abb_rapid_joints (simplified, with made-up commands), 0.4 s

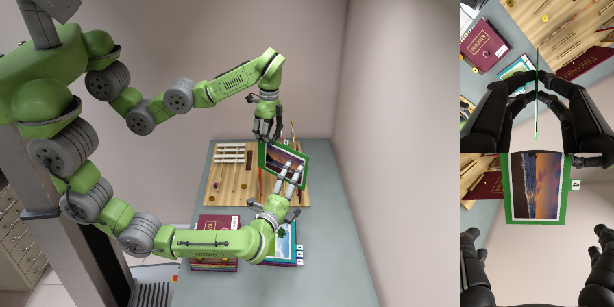R joints 16 -1 36 66 109 -81 -55, 650 -120 248, 61 79 -1, 0 1 100, 126, tips 18 -88 137, 18 88 138, -18 88 138, -18 -88 138. L joints -14 36 71 10 107 165 -18, 595 57 315, -3 -2 -100, 74 67 -4, 0, tips 18 5 146, 18 -7 146, -18 -6 146, -18 6 146. Torso joints 687. Base. Camera 465 -847 904, 0 82 -57, 100 -5 -7
T_ROB_R: MoveAbsJ [16.2,-0.9,35.9,66.0,108.6,-81.4,-54.9], v10, fine, tool0;
T_ROB_R: g_MoveTo 126.1;
T_ROB_R: Set_thumb [18.3,-88.5,137.3];
T_ROB_R: Set_index [18.4,87.8,137.8];
T_ROB_R: Set_middle [-18.4,87.8,138.0];
T_ROB_R: Set_ring [-18.4,-88.0,137.9];
T_ROB_L: MoveAbsJ [-14.4,35.9,71.4,9.7,106.7,165.1,-17.8], v10, fine, tool0;
T_ROB_L: g_MoveTo 0.0;
T_ROB_L: Set_thumb [18.5,5.4,146.3];
T_ROB_L: Set_index [18.4,-7.0,146.0];
T_ROB_L: Set_middle [-18.4,-6.3,145.8];
T_ROB_L: Set_ring [-18.4,6.2,146.2];
Set_torso [686.8];
Set_base [0.0,0.0,0.0];

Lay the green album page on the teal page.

T_ROB_R: MoveAbsJ [16.2,-0.8,35.8,66.0,108.9,-81.4,-55.2], v10, fine, tool0;
T_ROB_R: Set_thumb [18.3,-89.2,137.0];
T_ROB_R: Set_index [18.4,88.4,137.7];
T_ROB_R: Set_ring [-18.4,-88.2,137.7];
T_ROB_L: MoveAbsJ [-22.8,37.5,67.4,12.8,107.8,165.3,0.0], v300, fine, tool0;
T_ROB_L: Set_thumb [18.4,-7.6,140.1];
T_ROB_L: Set_index [18.4,11.4,136.3];
T_ROB_L: Set_middle [-18.4,12.0,136.6];
T_ROB_L: Set_ring [-18.4,-11.7,136.5];
